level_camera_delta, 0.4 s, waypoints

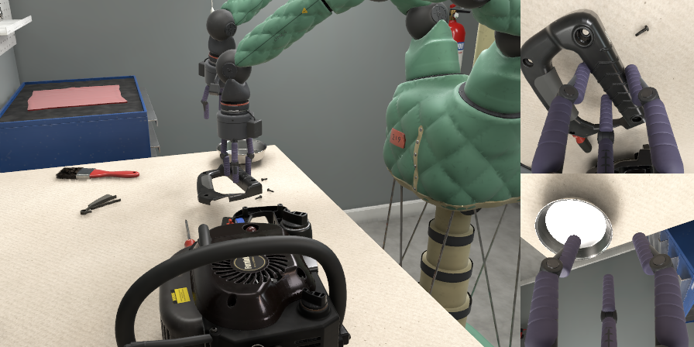R -117 346 1345, -8 97 21, -89 2 -45, 63. L -59 423 1084, 0 100 0, 89 0 45, 43. Camera 504, 0 36 93, 100 1 0

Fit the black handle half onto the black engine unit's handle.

R500500500500500500500 L527451424500516500490
